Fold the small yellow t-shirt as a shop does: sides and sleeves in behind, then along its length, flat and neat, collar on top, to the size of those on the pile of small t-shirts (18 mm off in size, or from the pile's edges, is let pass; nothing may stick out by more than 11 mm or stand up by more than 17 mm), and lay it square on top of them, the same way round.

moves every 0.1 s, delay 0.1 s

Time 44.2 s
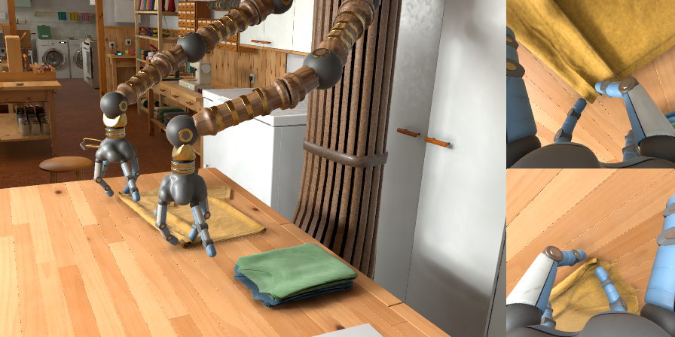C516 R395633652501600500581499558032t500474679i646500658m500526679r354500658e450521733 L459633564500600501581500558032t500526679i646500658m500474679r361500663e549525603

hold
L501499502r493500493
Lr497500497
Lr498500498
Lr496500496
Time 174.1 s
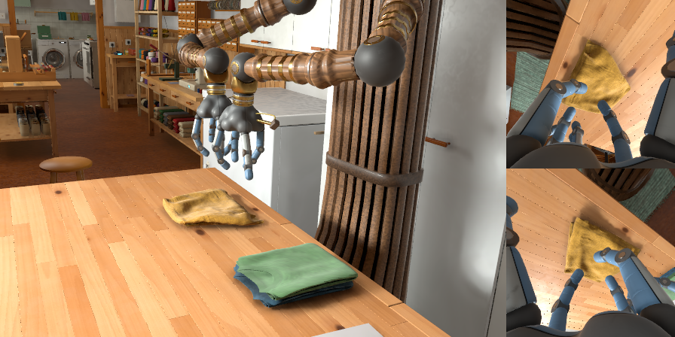C516 R477597651503600492519491402182t500358658i522500679m500560679r466500679e446523757 L494597615496600508519508402191t500651652i522500679m500440679r466500679e571514537

L501500501
hold
hold
R502501501 L502500501
R503502502500500501500 L503502502499501501500
R505504503499500502500 L505505503498501503500
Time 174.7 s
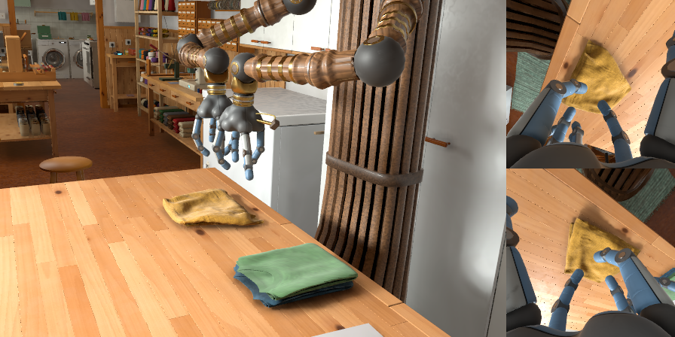C516 R477597651503600492519491402182t500358658i522500679m500560679r466500679e446524757 L494597615496600508519508402191t500651652i522500679m500440679r466500679e571514537

R507506504498500504500e501501502 L507506505498500504500
R510509506497500505500 L509508506498500505500
R511511507497500506500 L511511507497500506500
R512512507497500507500 L512512508497500507500
R512512507497500507500 L512512508497500507500
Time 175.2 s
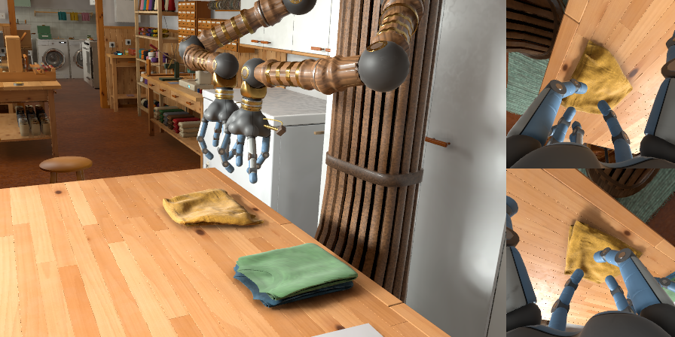C516 R481603654493599487520489403182t500358658i522500679m500560679r466500679e448526760 L499603618486599503517505402191t500651652i522500679m500440679r466500679e575519537

R511512508497500507500 L512512507496500507500
R511511508497500507500 L512512507496500507500
R512511508497500507500 L511512508497500507500
R512512507497500507500 L511512508497500507500
R512512507497500507500 L512512508497500507500
